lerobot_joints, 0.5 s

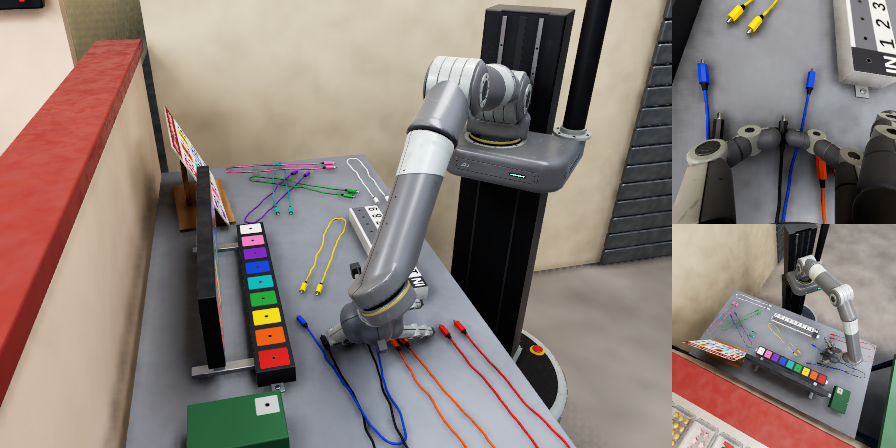R joints -3 68 1 66 -50 96 -153, 612 -53 809, -48 -37 -80, -72 69 11, 5, tips 0 -16 158, 30 120 161, 0 12 160, -30 124 158. Torso joints 777. Base. Camera 1370 367 1535, -74 -47 -48, -53 85 -1
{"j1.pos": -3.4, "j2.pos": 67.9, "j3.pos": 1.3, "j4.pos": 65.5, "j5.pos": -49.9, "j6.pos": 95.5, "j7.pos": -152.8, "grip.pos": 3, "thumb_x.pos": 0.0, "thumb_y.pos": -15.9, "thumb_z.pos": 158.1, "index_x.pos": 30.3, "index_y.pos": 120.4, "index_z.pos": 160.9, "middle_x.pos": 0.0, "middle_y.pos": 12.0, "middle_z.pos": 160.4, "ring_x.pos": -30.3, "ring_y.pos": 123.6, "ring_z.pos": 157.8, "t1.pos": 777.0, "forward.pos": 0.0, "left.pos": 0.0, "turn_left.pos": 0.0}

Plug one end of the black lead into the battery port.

{"j1.pos": -3.5, "j2.pos": 67.4, "j3.pos": 1.3, "j4.pos": 65.8, "j5.pos": -49.9, "j6.pos": 95.8, "j7.pos": -153.0, "grip.pos": 0, "thumb_x.pos": 0.0, "thumb_y.pos": 0.2, "thumb_z.pos": 148.3, "index_x.pos": 30.3, "index_y.pos": 105.6, "index_z.pos": 171.0, "middle_x.pos": 0.0, "middle_y.pos": -13.1, "middle_z.pos": 143.3, "ring_x.pos": -30.3, "ring_y.pos": 111.9, "ring_z.pos": 167.0, "t1.pos": 777.0, "forward.pos": 0.4, "left.pos": 0.0, "turn_left.pos": 0.0}
